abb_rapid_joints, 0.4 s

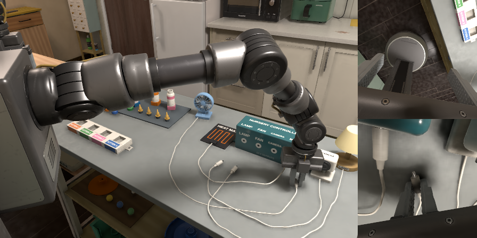R joints 45 103 -116 66 -22 32 -81, 46 -834 14, 0 0 -100, -46 -89 0, 12. L joints 140 -6 -105 103 -56 44 -154, 383 -54 366, 0 0 -100, 0 -100 0, 110. Torso joints 737. Base. Camera -495 -328 665, 83 -21 -52, -27 -96 -5
T_ROB_R: MoveAbsJ [44.7,103.1,-116.4,66.0,-22.3,31.8,-80.6], vmax, fine, tool0;
T_ROB_R: g_MoveTo 12.2;
T_ROB_L: MoveAbsJ [140.0,-6.1,-105.2,102.6,-55.9,43.6,-154.5], vmax, fine, tool0;
T_ROB_L: g_MoveTo 110.0;
Set_torso [737.4];
Set_base [0.0,0.0,0.0];

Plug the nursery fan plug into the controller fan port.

T_ROB_R: MoveAbsJ [42.1,106.5,-109.3,68.6,-27.8,31.5,-80.1], vmax, fine, tool0;
T_ROB_R: g_MoveTo 0.2;
T_ROB_L: MoveAbsJ [140.0,-6.0,-105.2,102.7,-55.8,43.6,-154.4], vmax, fine, tool0;
